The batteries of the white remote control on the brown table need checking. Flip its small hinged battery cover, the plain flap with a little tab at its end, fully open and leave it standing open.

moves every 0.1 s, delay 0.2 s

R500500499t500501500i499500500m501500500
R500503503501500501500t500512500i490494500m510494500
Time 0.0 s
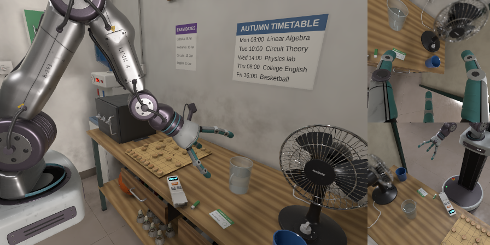C519 R523563377575562524543482412119t500431623i559534623m441534623e456476355

R499509508502499502500
R497518515503499503500t500511500i491495500m509495500
R495526522505498504500t500507499i491495499m509495499
R493532527505498506500t500506500i491495500m509495500
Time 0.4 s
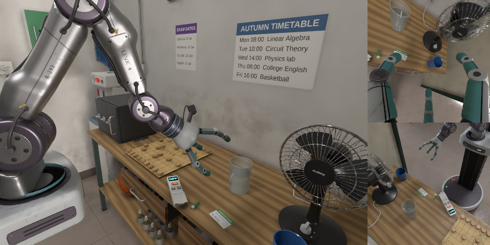C519 R522566379573563525544484412103t500442624i550529624m450529624e457477356

R491535529506498507500t500505500i491495500m509495500
R490537529506499507500t500505500i490494500m510494500
R489538529506499507500t500506500i491495500m509495500
R488538528505499507500t500508500i496498500m504498500
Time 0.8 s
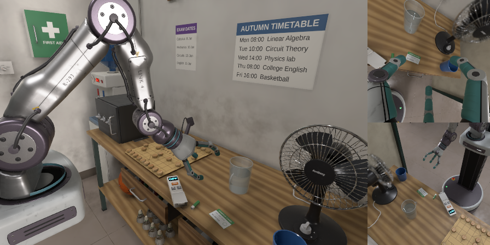C519 R519580391567567532547495412084t500449623i541524623m459524623e466485365

R488539526505500507500t500508500i496498500m504498500
R488540525505500508500t500508500
R488540524504500508500t500501500i492495499m508495499
R488541523504501507500t500515497i476486492m524486492
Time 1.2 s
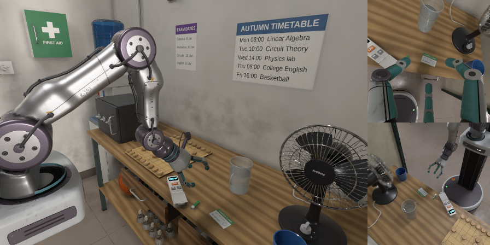C519 R514598403559572537547506412068t500458623i535520623m465520623e473498376

R488541522504501507500t500508499i491495498m509495498
R488538519503501507500t500501500i506503501m494503501
R490533515502502506500
R492525511502501505500
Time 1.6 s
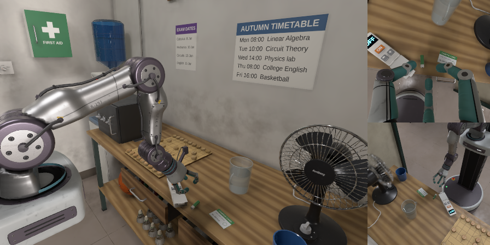C519 R509616413551576540545516412038t500469622i519511620m481511620e477513386

R495515507501501503500
R497507503
hold
R499500499
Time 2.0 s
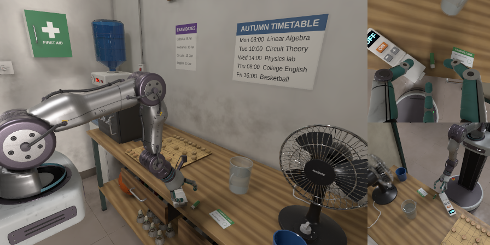C519 R506626417547578540542520411061t500463623i532519623m468519623e477523391

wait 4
R500498498
hold
hold
R500501499
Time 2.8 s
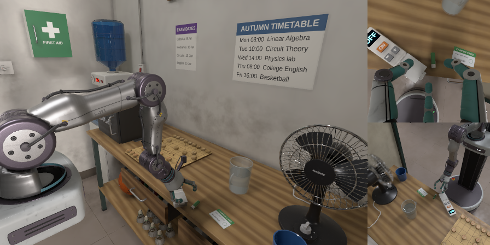C519 R506626417547578540542520412062t500462623i533519623m467519623e477524391

R501510501
R501519503
R501522502
R500520501500500500500
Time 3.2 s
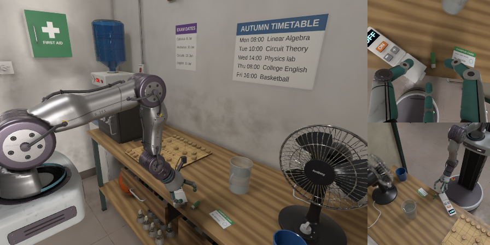C519 R506628417547578541542520412062t500462623i533519623m467519623e477526392

R499515502500499500500
R498510504
R498505506501498500500
R498501507
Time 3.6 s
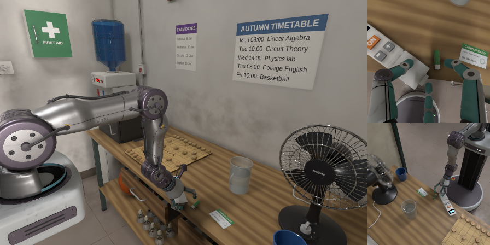C519 R506636419547578541543521412062t500462623i533519623m467519623e478534393

R498499506500498500500
R498498504
R499496501
R500494500
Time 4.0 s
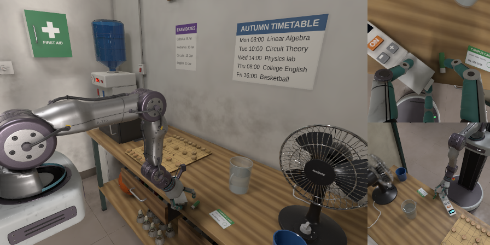C519 R505638422546578542545521413062t500462623i533519623m467519623e476536395

R500491500
R499489499
R499486500500499500500
R499484502
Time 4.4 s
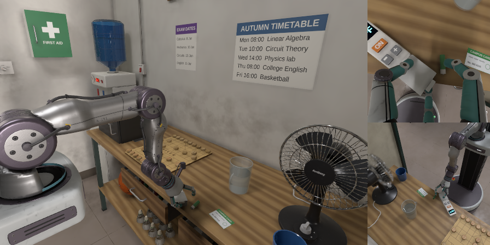C519 R505636422546578542545521413062t500462623i533519623m467519623e476533395

R498483505500499500500
R497482508500498500500
R496482511500497500500
R495483513500497500500
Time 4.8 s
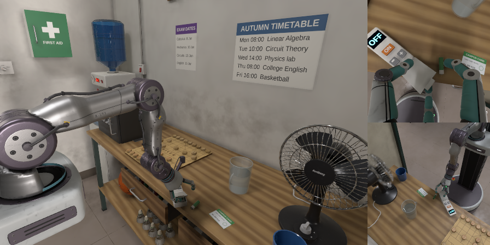C519 R504629424545578543546521414062t500462623i533519623m467519623e475527395

R494486515501496500500
R493489517500496500500
R493491518500495500500
R493493518500496500500
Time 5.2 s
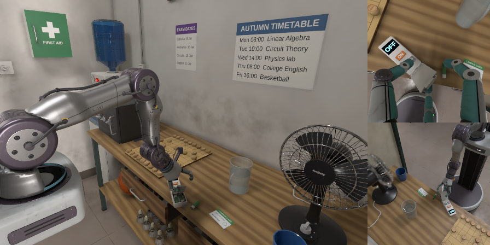C519 R502622430543578545551521416062t500462623i533519623m467519623e471521396

R494496516501496500500
R495498516501496500500
R495500513500497500500
R496501511500498500500
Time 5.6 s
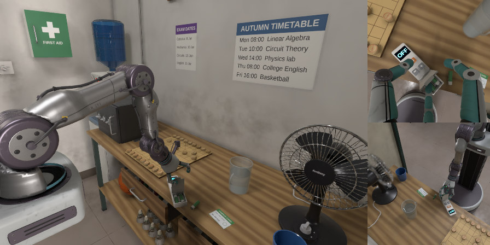C519 R499619438540578548556521420062t500462623i533519623m467519623e467519399

R498501507500498500500
R499500504
hold
hold
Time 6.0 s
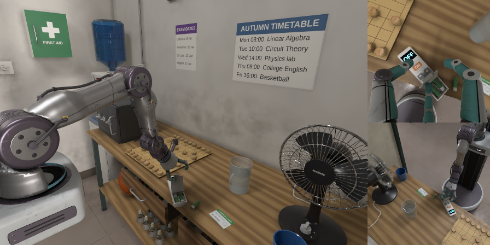C519 R498620443538578549559520422062t500462623i533519623m467519623e466520401

hold
R498496494t500488500i510506500m489506500
R496491488500501500500t500476500i521512500m475514499
R494483480500502501500t500472500i526515500m473515499
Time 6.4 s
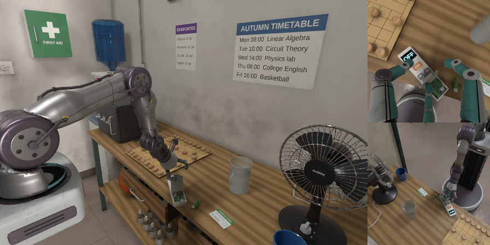C519 R497620443538578549559520422062t500462623i533519623m467519623e465520401

R491476474499502501500t500481500m481511499
R489468471499502501500t500490500m492504499
R488463471499502501500t500496499
R488463474499502501500
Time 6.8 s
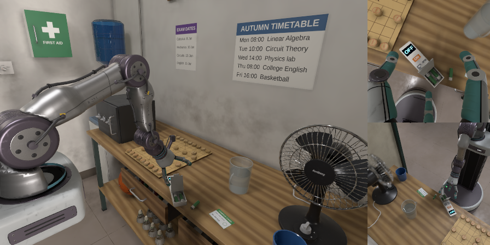C519 R494612435539579548557520420119t500434624i558534624m440534623e465512398

R490467479
R493475485499501501500t500499500
R496484491
R499493495
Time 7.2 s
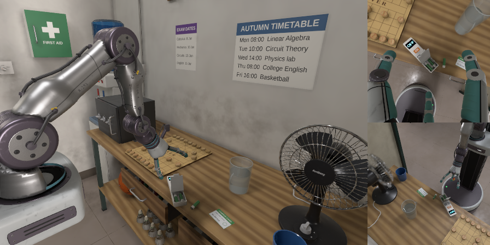C519 R489597425539580546555520419119t500432623i560535623m440534623e460496390

hold
hold
hold
hold
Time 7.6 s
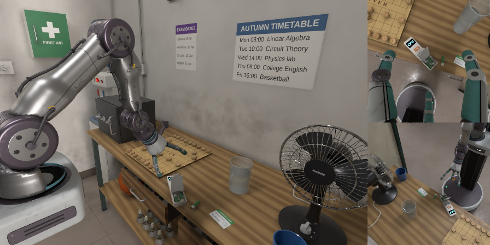C519 R489594423539580545554520419119t500431623i560535623m440534623e458492387

hold
hold
hold
hold
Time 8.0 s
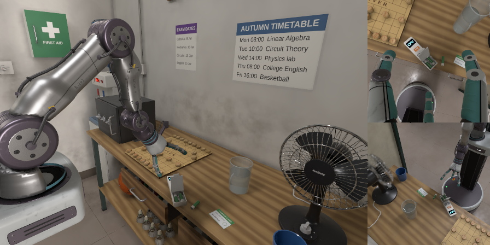C519 R489594423539580545554520418119t500431623i560535623m440534623e458492387

hold
hold
hold
hold
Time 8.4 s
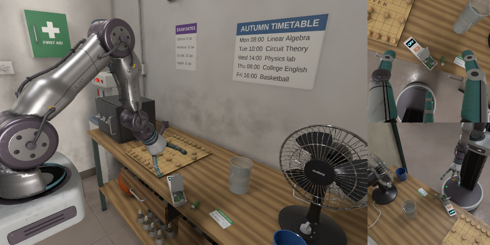C519 R489594423539580545554520418119t500431623i560535623m440534623e458492387

done
